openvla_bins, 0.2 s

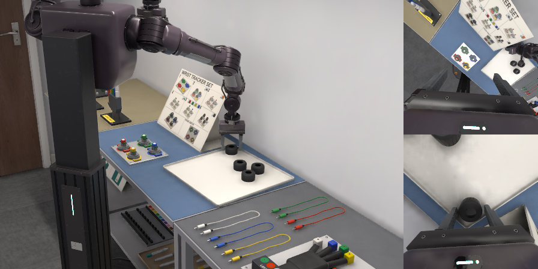R 130 57 2316, 0 92 38, -100 -1 0, 64. L -207 -407 2202, 0 92 38, 94 13 -31, 110. Base. Camera 971, 0 -92 -38

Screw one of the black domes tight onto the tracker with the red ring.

128 129 128 129 129 129 55 128 128 128 128 128 128 255 128 128 128
